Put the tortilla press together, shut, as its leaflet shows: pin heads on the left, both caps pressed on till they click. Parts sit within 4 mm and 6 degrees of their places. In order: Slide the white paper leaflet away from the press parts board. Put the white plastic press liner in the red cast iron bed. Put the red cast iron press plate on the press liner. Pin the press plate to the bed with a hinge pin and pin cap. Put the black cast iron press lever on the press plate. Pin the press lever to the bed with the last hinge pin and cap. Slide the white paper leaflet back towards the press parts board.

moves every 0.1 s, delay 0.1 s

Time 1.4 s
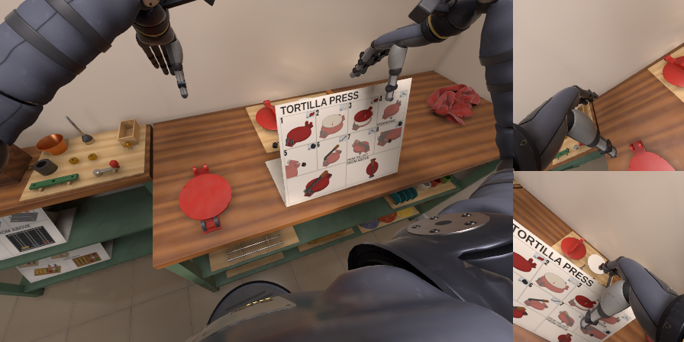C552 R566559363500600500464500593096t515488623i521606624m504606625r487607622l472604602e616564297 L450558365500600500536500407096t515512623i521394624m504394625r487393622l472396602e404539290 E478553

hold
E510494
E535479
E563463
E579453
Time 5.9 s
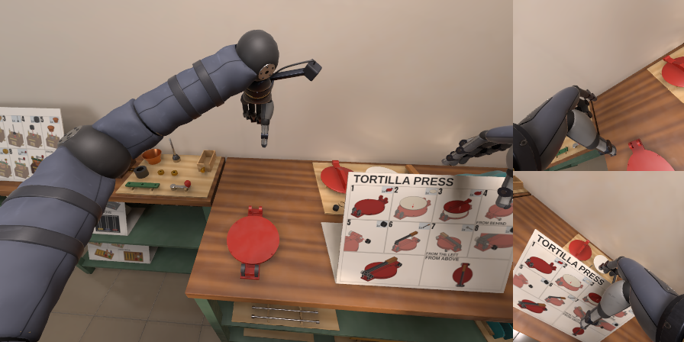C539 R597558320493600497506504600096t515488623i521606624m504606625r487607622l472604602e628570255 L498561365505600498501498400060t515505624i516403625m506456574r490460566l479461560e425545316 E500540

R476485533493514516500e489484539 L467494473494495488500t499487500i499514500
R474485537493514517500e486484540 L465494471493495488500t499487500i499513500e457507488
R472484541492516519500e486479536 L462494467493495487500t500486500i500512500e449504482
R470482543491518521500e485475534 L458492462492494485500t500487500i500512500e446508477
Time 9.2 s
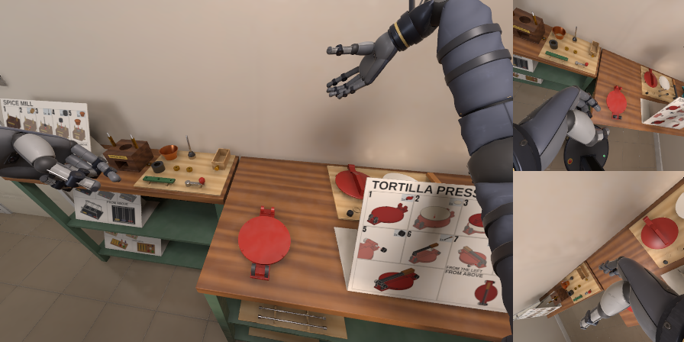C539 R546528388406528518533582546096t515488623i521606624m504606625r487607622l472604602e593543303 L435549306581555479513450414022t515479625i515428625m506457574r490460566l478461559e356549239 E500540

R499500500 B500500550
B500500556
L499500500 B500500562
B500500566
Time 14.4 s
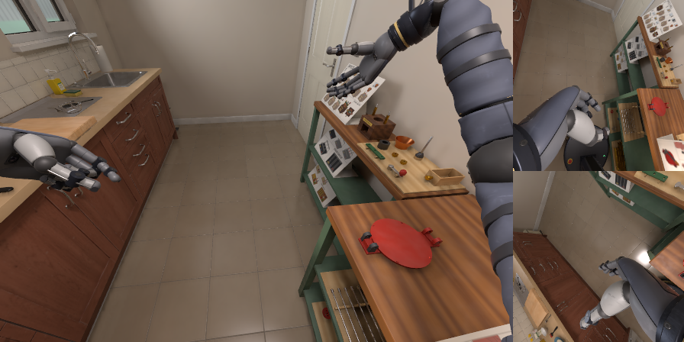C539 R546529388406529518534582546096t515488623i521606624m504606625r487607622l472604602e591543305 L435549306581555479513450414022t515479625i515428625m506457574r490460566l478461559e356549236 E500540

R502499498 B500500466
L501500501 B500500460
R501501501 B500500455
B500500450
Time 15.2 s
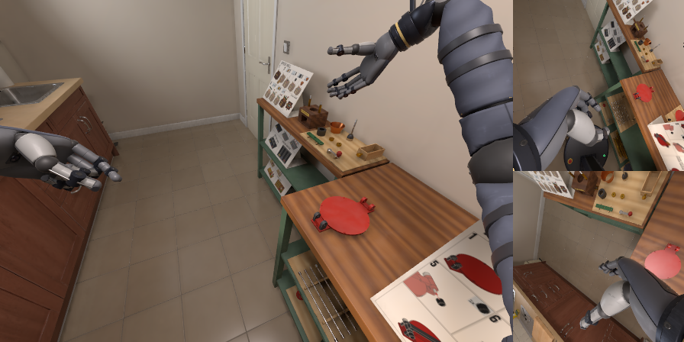C539 R546529388406528518533582546096t515488623i521606624m504606625r487607622l472604602e592544304 L435549306581555479512450414022t515479625i515428625m506457574r490460566l478461559e356550239 E500540

B500500428
R501499499 B500500425
B500500422
B500500420
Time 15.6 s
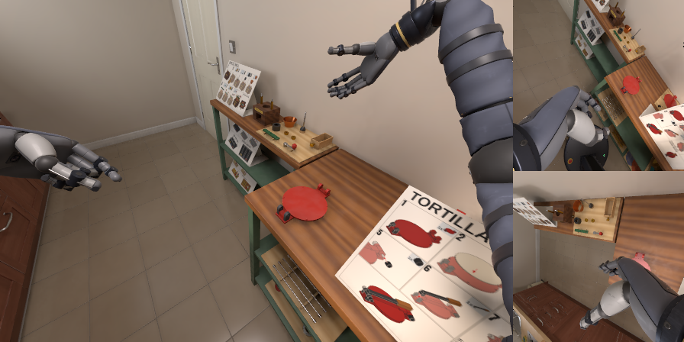C539 R546528388406528518533582546096t515488623i521606624m504606625r487607622l472604602e592543304 L435549306580555479512450414022t515479625i515428625m506457574r490460566l478461559e356550239 E500540

L500500500 B500500419
B500500418
B500500416
R501500499 B500500416
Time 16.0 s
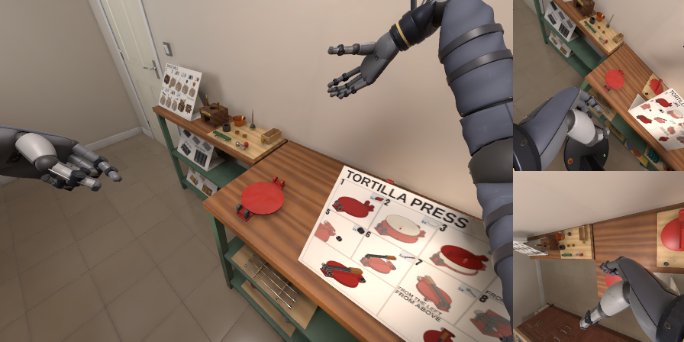C539 R546528388406528518533582546096t515488623i521606624m504606625r487607622l472604602e593543304 L435549306580555479512450414022t515479625i515428625m506457574r490460566l478461559e356550239 E500540

B500500417
B500500418
B500500419
B500500421
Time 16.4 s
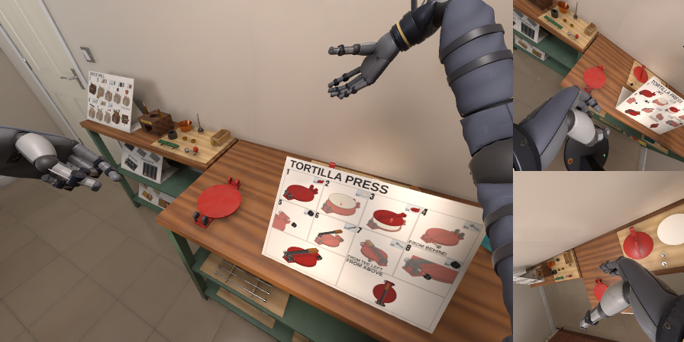C539 R547529388406528518533582546096t515488623i521606624m504606625r487607622l472604602e593544304 L435549306580555479512450414022t515479625i515428625m506457574r490460566l478461559e356550239 E500540

B500500424
B500500427
R499499500 B500500430
B500500434
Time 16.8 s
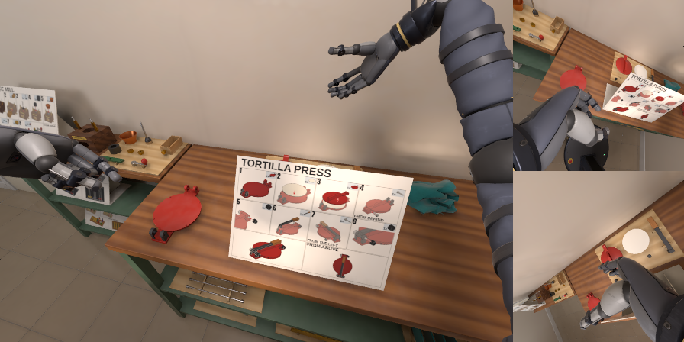C539 R547528388406528518533582546096t515488623i521606624m504606625r487607622l472604602e592543304 L435549306580555479512450414022t515479625i515428625m506457574r490460566l478461559e356550239 E500540

B500500438
B500500442
B500500447
B500500453
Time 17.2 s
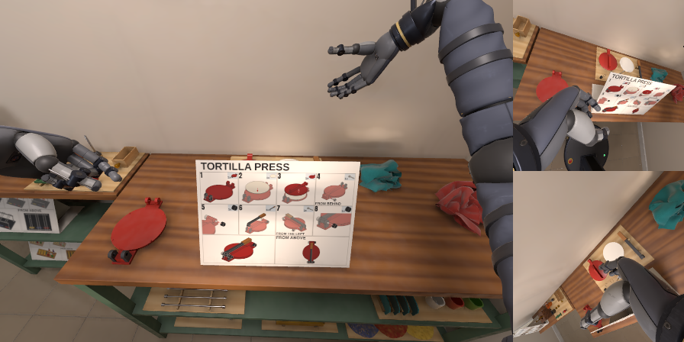C539 R546528388406528518533582546096t515488623i521606624m504606625r487607622l472604602e592543304 L435549306580555479512450414022t515479625i515428625m506457574r490460566l478461559e356550239 E500540

R499500500 B500500459
L499500499 B500500464
B500500470
R499500500 B500500476
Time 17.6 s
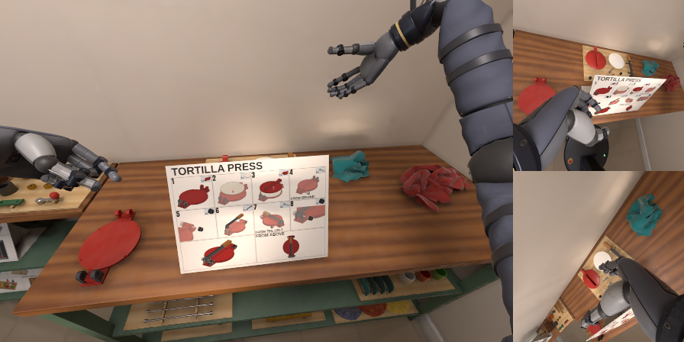C539 R546528388406528518533582546096t515488623i521606624m504606625r487607622l472604602e592543304 L435549306580555479512450414022t515479625i515428625m506457574r490460566l478461559e356549238 E500540

B500500483
R498500500 L499500500500499500500 B500500489
hold
hold
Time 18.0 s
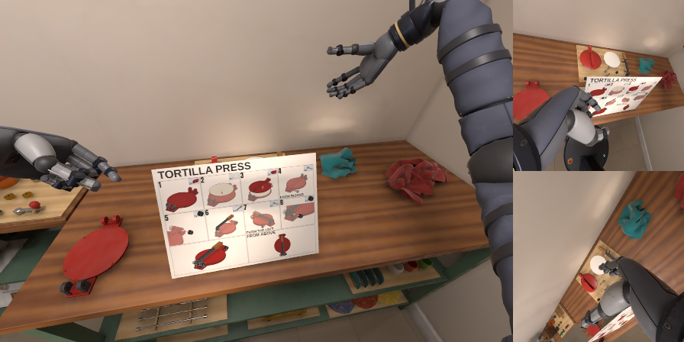C539 R546529388406528518533582546096t515488623i521606624m504606625r487607622l472604602e592543304 L435549306581555479512450414022t515479625i515428625m506457574r490460566l478461559e356549238 E500540

hold
hold
hold
L496515505
L492530509
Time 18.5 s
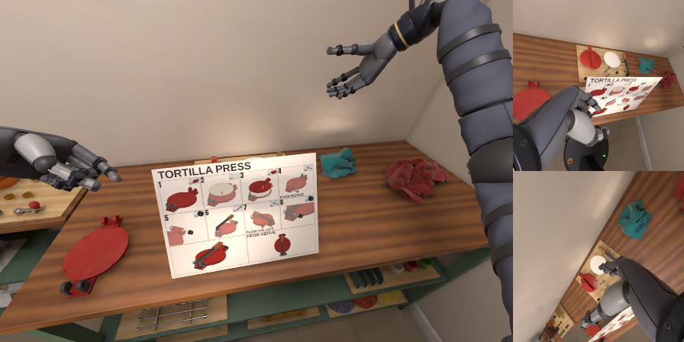C539 R546529388406528518533582546096t515488623i521606624m504606625r487607622l472604602e592543304 L435549306581555479512450414022t515479625i515428625m506457574r490460566l478461559e356549238 E500540

L489538511
L488541513
L488543514
L488544515500498501500
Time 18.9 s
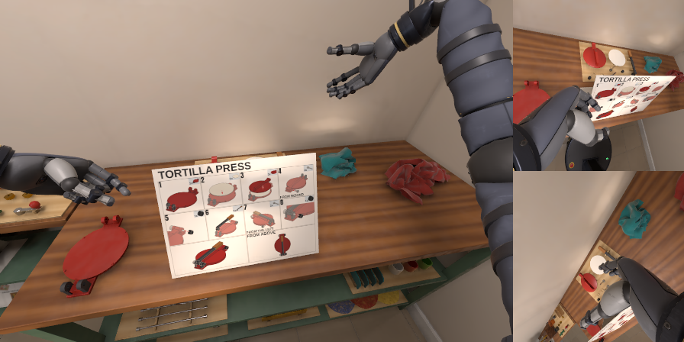C539 R546528388406528518533582546096t515488623i521606624m504606625r487607622l472604602e592543305 L430567312581555479512450414022t515479625i515428625m506457574r490460566l478461559e357544231 E500540

L488544514
L489543513501499500500
L489543514
L493541514
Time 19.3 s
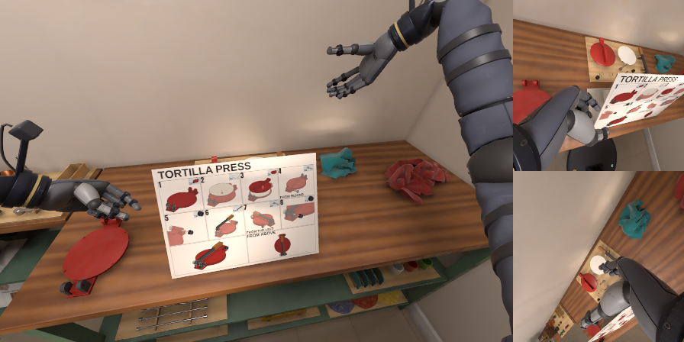C539 R546528388406528518533582546096t515488623i521606624m504606625r487607622l472604602e592543305 L425587318581555480513450414022t515479625i515428625m506457574r490460566l478461559e356546233 E500540

L508532513
L523520511500499501500
L528508508
L524501505
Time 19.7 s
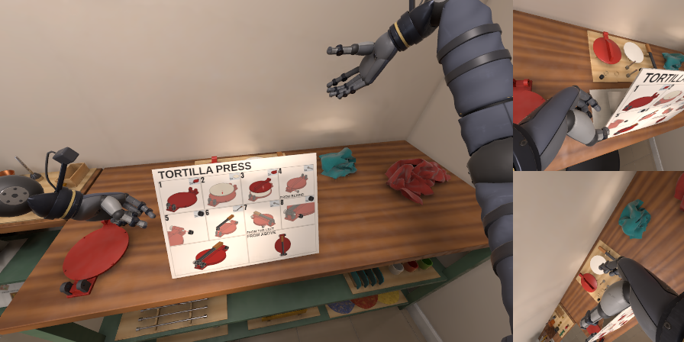C539 R546529388406528518534582546096t515488623i521606624m504606625r487607622l472604602e592543304 L430599324581555480514450415022t515479625i515428625m506457574r490460566l478461559e357555241 E500540

L517499502
L510500501
L504500501
hold
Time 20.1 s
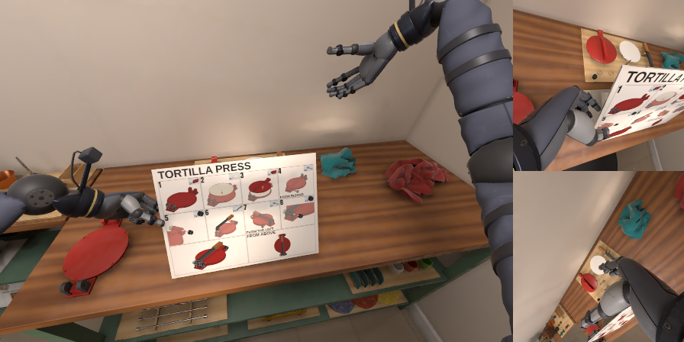C539 R546528388406528518533582546096t515488623i521606624m504606625r487607622l472604602e592543304 L437599325581556481514450415022t515479625i515428625m506457574r490460566l478461559e357558245 E500540

hold
Lt500494500i499503500
Lt500493500
Li500504500
Lt500495500i500504500
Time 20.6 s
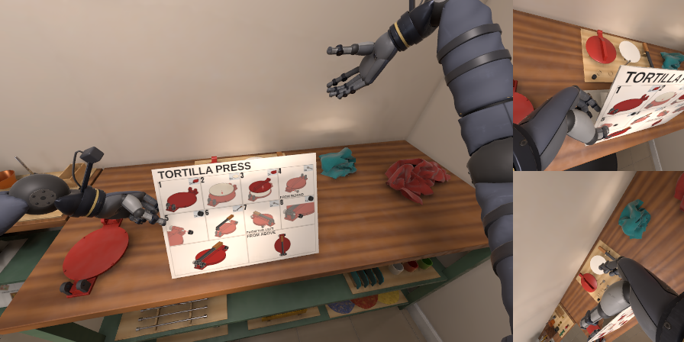C539 R546528388406528518533582546096t515488623i521606624m504606625r487607622l472604602e592543304 L437599325581556481514450415016t515474625i515430625m506457574r490460566l478461559e357558245 E500540

Lt500495500i500504500
Li500504500
Lt500496500i500504500
Lt500495500i500504500
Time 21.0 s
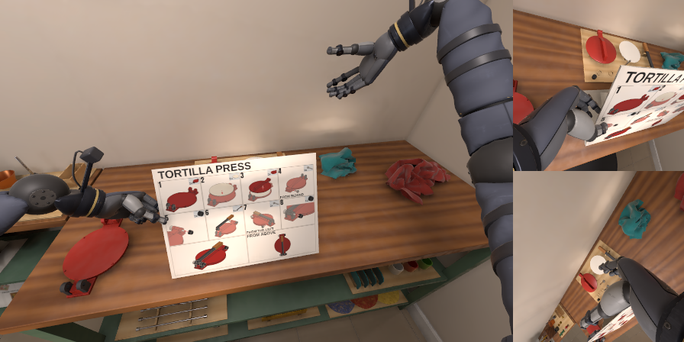C539 R546529388406528518533582546096t515488623i521606624m504606625r487607622l472604602e592543304 L437599325581556481514450415008t515468625i515434625m506457574r490460566l478461559e357558245 E500540

Lt500495500i500504500
Lt500495500i500505500
Lt500495500i501505500
Lt500495500i501505500
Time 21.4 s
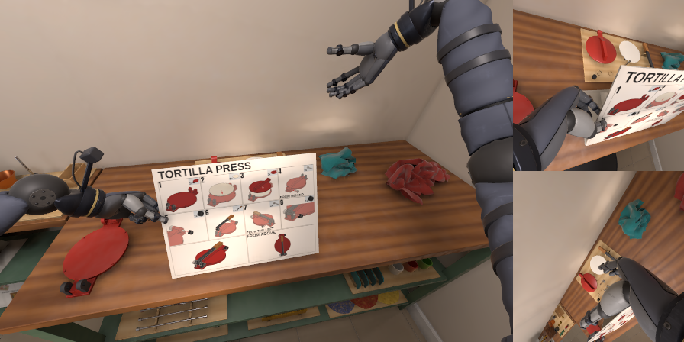C539 R546529388406528518533582546096t515488623i521606624m504606625r487607622l472604602e592543304 L437599325581556481514450415000t515463625i515439625m506457574r490460566l478461559e357558245 E500540

Lt500500499i501505500
Lt500501499i500505500
L502500500i500505500
L510500501i501505500
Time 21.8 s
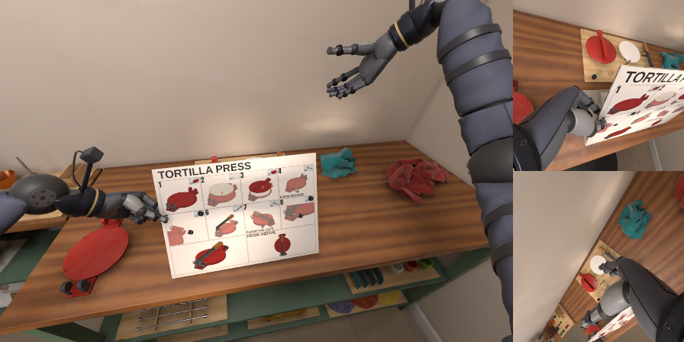C539 R546528388406528518533582546096t515488623i521606624m504606625r487607622l472604602e592543305 L437599325581556481514450415000t515463624i516445626m506457574r490460566l478461559e357559245 E500540

L519500501500501500500t500497499i500503499
L526500502t501489497i502510496m500500498r500500498l501500499
L530500502500501500500t502481493i503517492m500500497r500500497l501500497
L532500502t503479492i504519491m500500497
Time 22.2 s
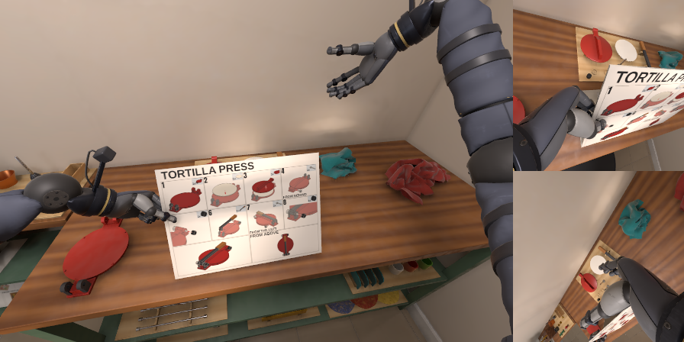C539 R546528388406528518534582546096t515488623i521606624m504606625r487607622l472604602e592543304 L446599326581556480513450414000t515462624i517448625m506456573r490460565l479461559e359565252 E500540

L532499502500501500500t502483494i503516493m500500497r500500497e509516525
L532499502t501490497i502509496m500500497r500500497l501499498
L532500502500501500500t501492498i502507497m500500497l501499498
L532500503m500500497r500500497l500499498
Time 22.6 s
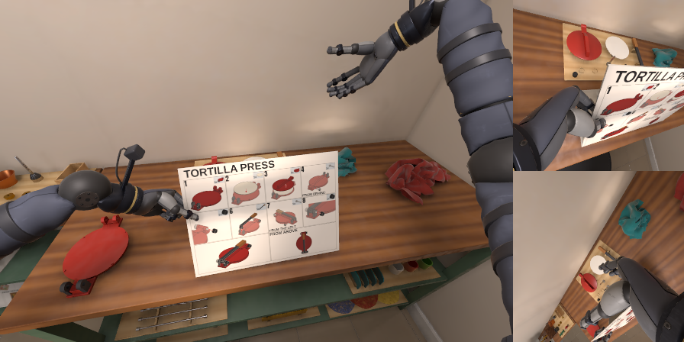C539 R546528388406528518534582546096t515488623i521606624m504606625r487607622l472604602e592543304 L458599326580556479512450414000t515461624i517448625m506456570r490460562l479461556e363571261 E500540

L532500503501501500500i501508497m500500497l500500498
L532500502m500500497r500499497l500500498
L532500502500501500500m500500497l500499498
L532500502t501491497i502510496r500499498
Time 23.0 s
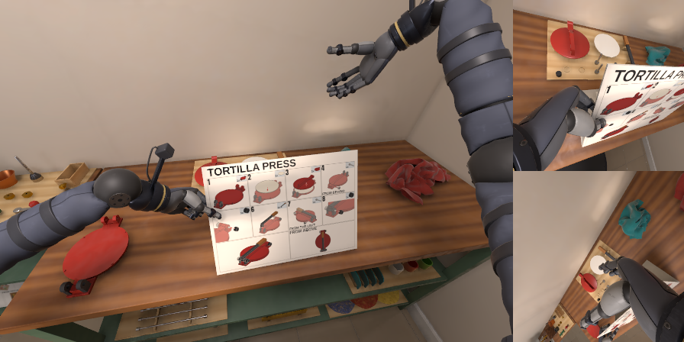C539 R546528388406528518534582546096t515488623i521606624m504606625r487607622l472604602e592543304 L474599327580556478511450414000t515460624i517447625m506456565r490459558l479460553e372580276 E500540

L532500502500501500500t501492497i502509497m500499498r500499498l500499499
L532500502500501500500i501509497l500499499
L532500503500501500500r500499499
L531500503500501500500r499499499
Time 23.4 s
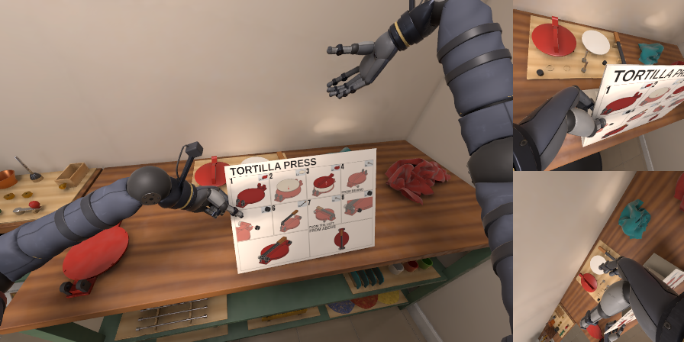C539 R546528388406528518534582546096t515488623i521606624m504606625r487607622l472604602e592543304 L488599328580556477510450414000t515461624i517447625m506455563r490458556l478458551e383584287 E500540

L531500502500501500500
L532500502500501500500e525503520
L532500502500501500500
L532500502
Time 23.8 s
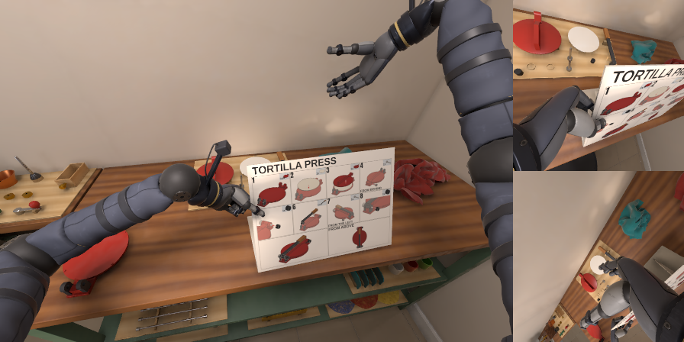C539 R546529388406528518534582546096t515488623i521606624m504606625r487607622l472604602e592544304 L502599329579556475508450414000t515461624i516447625m506455563r490458556l478458551e395587296 E500540

L531500502500501500500
L529500502r500499500
L524500502
L514500501
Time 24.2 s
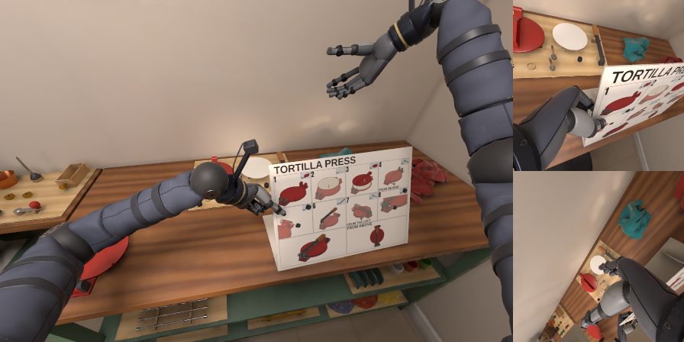C539 R546529388406528518533582546096t515488623i521606624m504606625r487607622l472604602e592544304 L515599330579556474507450414000t515461624i516447625m506455563r490457556l478458551e406588302 E500540

L505500500
hold
hold
R503505497501493496500t500504501i500496501m500496500r500496500l500497502
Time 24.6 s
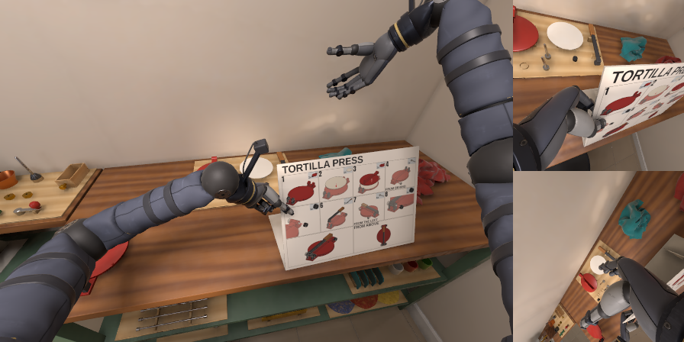C539 R546529388406528518533582546096t515488623i521606624m504606625r487607622l472604602e592544304 L517599330579556474507450414000t515461624i516447625m506455563r490457556l478458551e407588302 E500540

R507509493502487492500t500512501i500488501m500488500r500488500l500491505
R509511492503485491500t500511501i500488501m500488500r500488500
R508511492503485490500t500513500i500488500m500488500r500488500l501491504
R508511492502485490500t500512500i500489500m500488500r500488500l501490503
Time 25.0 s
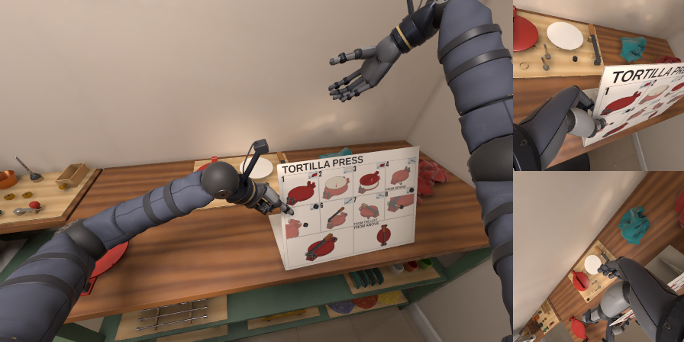C539 R549533385408539502533577555080t515499624i521594626m504595625r488595622l472596607e591542305 L517599330579556474507450414000t515461624i516447625m506455563r490457556l478458551e407588302 E500540

R507511492502484490500t500512500i500489500m500488500r500488500l501491502
R507511492503484491500t500513500i500489500m500488500r500488500l500487501
R507511492503485491500t500512500i500489500m500488500r500488500l500487500
R508511492502485490500t500510500i500488500m500488500r500488500l500488500
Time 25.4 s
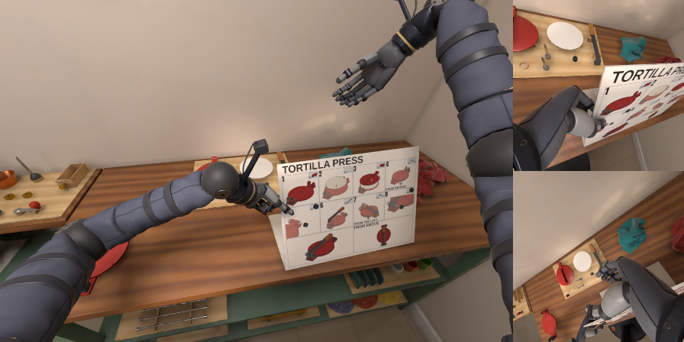C539 R553539381416552482529570565052t515514624i521580626m504581625r488581622l473582609e590540305 L517599330579556474507450414000t515461624i516447625m506455563r490457556l478458551e407588302 E500540

R507511492502485490500t500509500i500487500m500488500r500488500l500488500
R506511492503485490500t500509500i500494500m500495500r500495500l500495500
R507511491503484490500t500503500i500495500m500495500r500495500l500495500
R507511491503484491500t500503500m500497500
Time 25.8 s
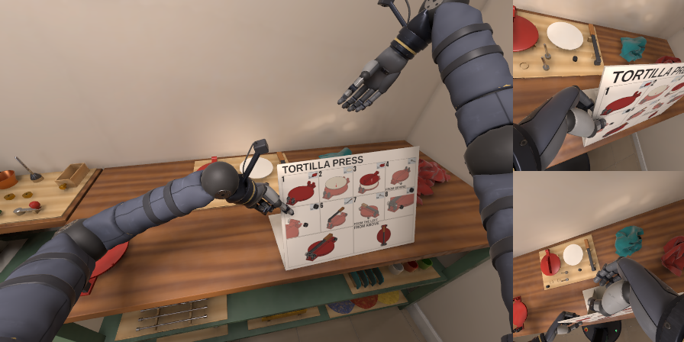C539 R556544376432565466523563574028t515525625i521568626m504569625r488569622l473570609e589539306 L517599330579556474507450414000t515461624i516447625m506455563r490457556l478458551e407588302 E500540

R506511491502485491500t500502499i500497499m500499499
R506511491502485490500t501510498i500494499m500497499 Lt500491497i502507497
R506511491503485490500t500502500i500498500m500499500
R507512491503485491500t500507499i500496500m500497500e507501497
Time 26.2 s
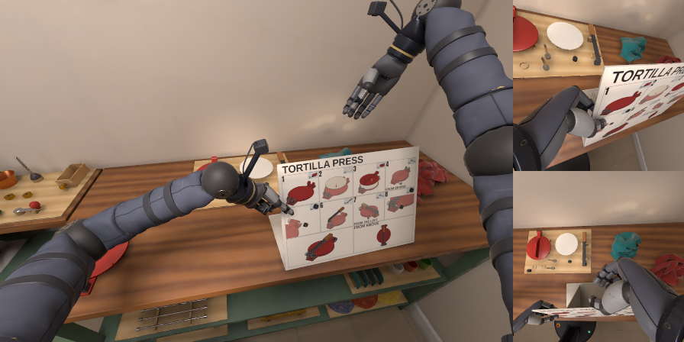C539 R560550372452575455513558581019t516530623i521563625m504566625r488566622l473568609e589540305 L517599330579556474507450414000t515461624i517447625m506455563r490457556l478458551e407588302 E500540

R507511491503484491500t499497501i500503500m500500501e509497495
R506511491503485490500i500503500e511494493
R506512491502485490500e510497493
R506512490502485491500e509501495
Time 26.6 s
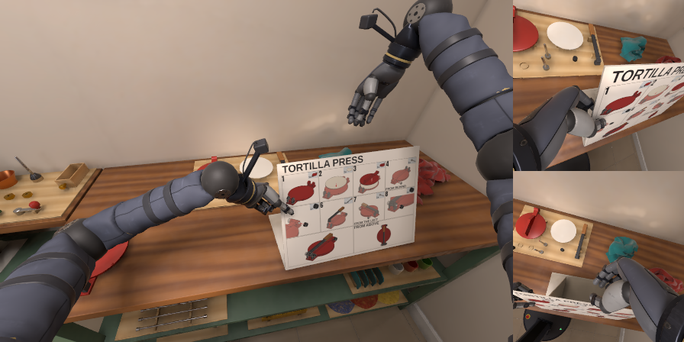C539 R563554368472582450503553585019t515530624i521564625m504565625r488566622l473568609e593539303 L517599330579556474507450414000t515461624i518447625m506455563r490457556l478458551e407588302 E500540

R506512490503485491500e511500494
R506513490503484491500e512499492
R506514489502485491500
R506521485502489493500
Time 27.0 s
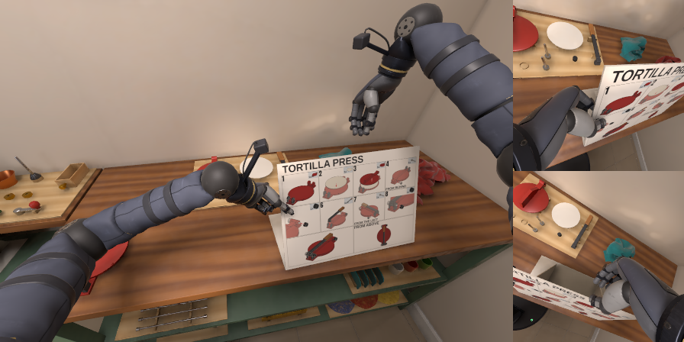C539 R567561363499586449489550586022t515529624i521565625m504565626r488566622l473568609e599539299 L517599330579556474507450414000t516461624i518447625m506455563r490457556l478458551e407588302 E500540

R506527483501492495500
R505527483
R503525486500499500500
R502518490
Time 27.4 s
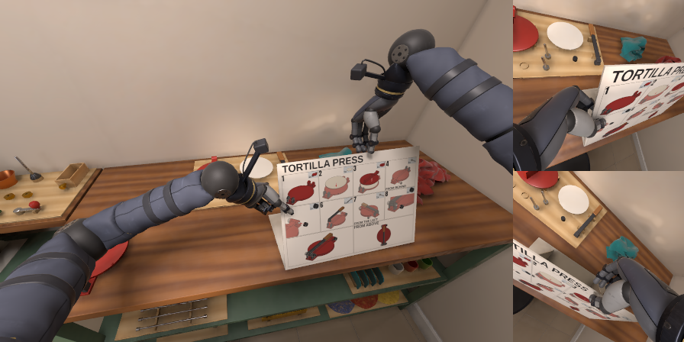C539 R570571357510587451483550585022t515529624i521565625m504565626r488566622l473568609e605544295 L517599330579556474507450414000t515461624i518447625m506455563r490457556l478458551e407588302 E500540

R501511494500500500500
hold
R500501499
hold
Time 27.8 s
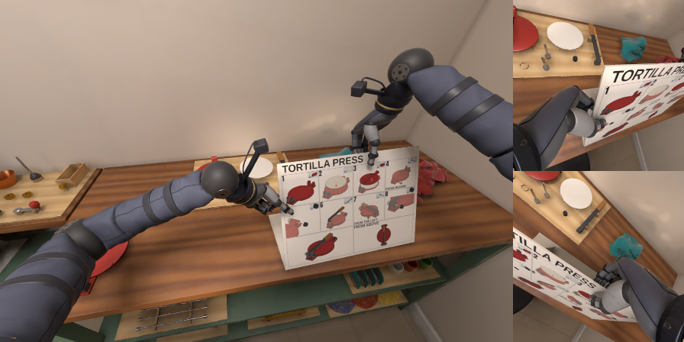C539 R570576354510587451483550585022t515529624i521565625m504565626r488566622l473568609e609548292 L517599330579556474507450414000t516461624i518447625m506455563r490457556l478458551e407588302 E500540

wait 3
R501501501
hold
hold
Lt501490497i500507498
hold
Rt500504500i500496500m500495500r500495500l500496500
Rt500505500m500494500l500495500
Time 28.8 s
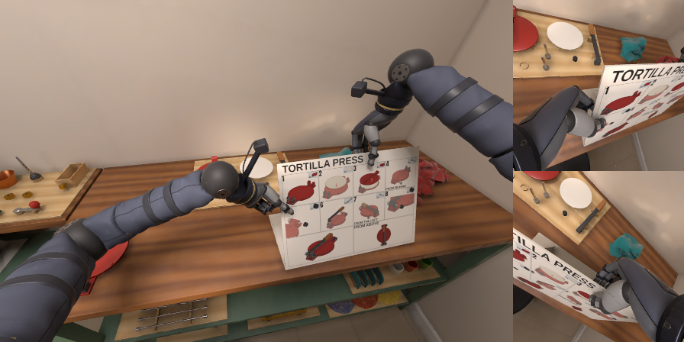C539 R571577354510587451483550585022t515529624i521565625m504565626r488566622l473568609e609548293 L517599330579556474507450414000t516460624i517446626m506455563r490457556l478458551e407588302 E500540

Ri500495500r500494500l500495500
Rt500504500i500495500m500494499r500494500l500495500
Rt500504500i500495500m500494500r500495500l500495500
Rt500504500i500495500r500494500l500495500
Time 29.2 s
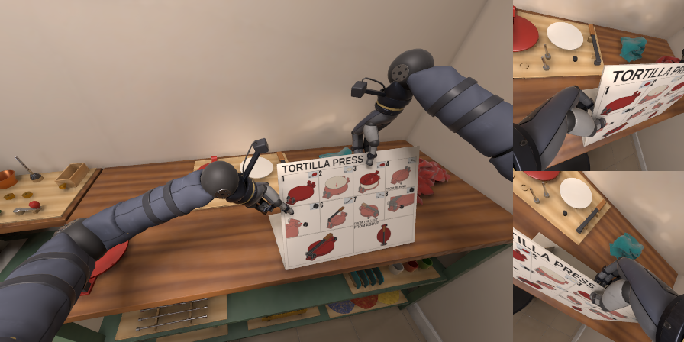C539 R571577354510587451483550585009t515534624i521559625m504557625r488558622l472561609e609548292 L517599330579556474507450414000t516460624i516446626m506455563r490457556l478458551e407588302 E500540

Rt500504500i500495500m500495500r500494500l500495500
Rt500504500i500495500m500496500r500495500l500495500
Rt500499500i500495500l500495500
Rt501507497i500497498m500498498r500498499l500495500
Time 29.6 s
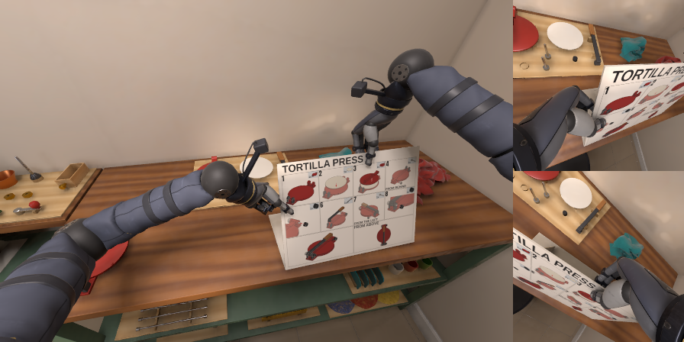C539 R571577354510587451483550585001t515537625i521553626m504553626r487553622l472555609e609548293 L517599330579556474507450414000t516460624i517446626m506455563r490457556l478458551e407588302 E500540

R502500499t502516494i499494497m500496497r500497499 L501500500
R510500495500502500500t503522491i499492496m500495497r501497498 L508500500
R519499492500505500500t502520492l501498499 L515500499501499500500t500491497i501508497
R526500489500506500500t502520492i500491496m501494497r501496498 L521500499t500490496i501509496
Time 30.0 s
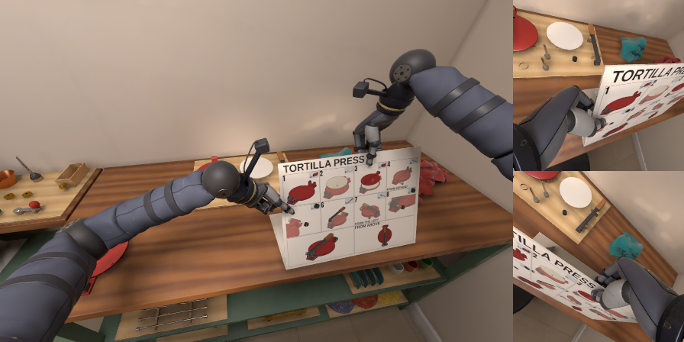C539 R574577353509587451485550585000t515539624i521552625m504552625r487552622l472552610e612548290 L519599330579556474507450414000t516460624i516446626m506455563r490457556l478458551e411589303 E500540

R529500488500507500500r500497499 L524500500500500500500t501488495i502511495e520497509
R530500489500507500500 L525500500500502500500t501491497i502508497
R529500491500506500500i499492497 L525500501500503500500
R529500493500504500500 L526500501500503500500
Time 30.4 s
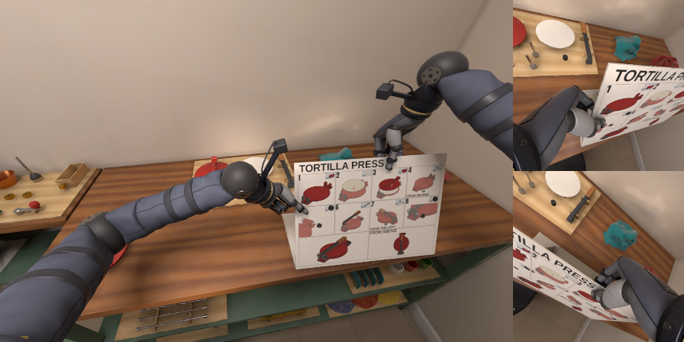C539 R586577348504587450493550586000t515539624i522552624m504552625r487552622l472551609e618549282 L529599330579556473506450413000t515460624i517446625m506455563r490457556l478458551e420588307 E500540

R529500496500503500500e509497487 L527500501500503500500
R529500498500503500500 L528500502500502500500
R528500500 L528500502500501500500
R527500501 L527500502i501510497
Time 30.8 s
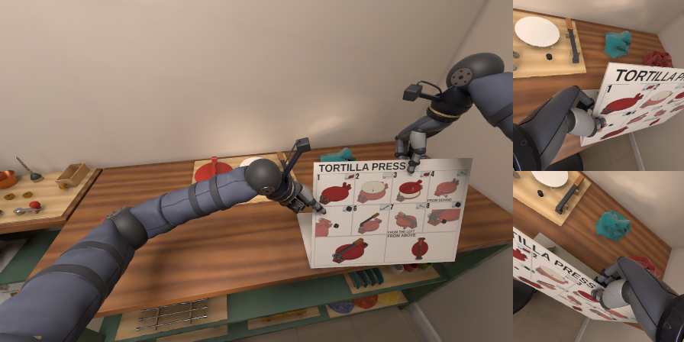C539 R598577346501587450496550587000t515539624i521552625m504552625r487552622l472551609e621549277 L541599331577556470503450413000t515459624i517446625m506455563r490457556l478458551e431587309 E500540

R527500502500501499500 L527500502t500492497i500509497
R528500502 L528500502500501500500
R528500502 L528501502
R528500502 L527501502e524493502
